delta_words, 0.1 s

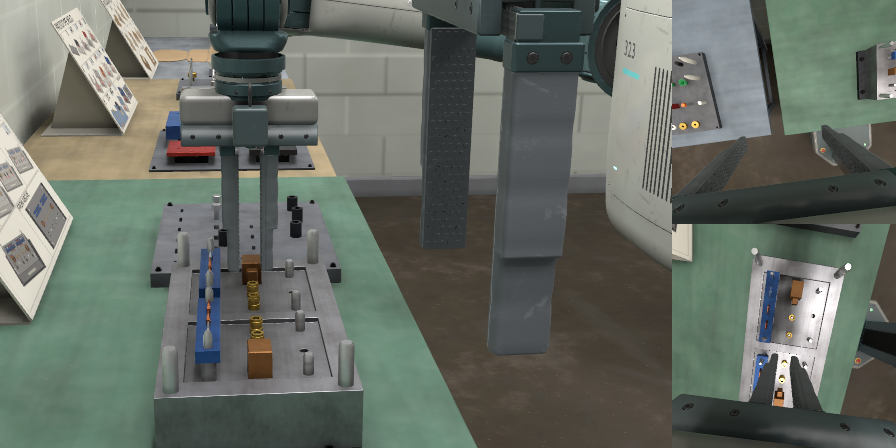R -82 319 922, 0 100 0, 99 0 12, 21. L 70 158 444, 0 100 0, -12 0 99, 128. Base. Camera 435, 0 29 96, 100 -1 0

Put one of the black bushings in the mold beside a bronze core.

R left 12 up 8 away 70 tipaway 0 L right 0 tipaway 0 B500500500
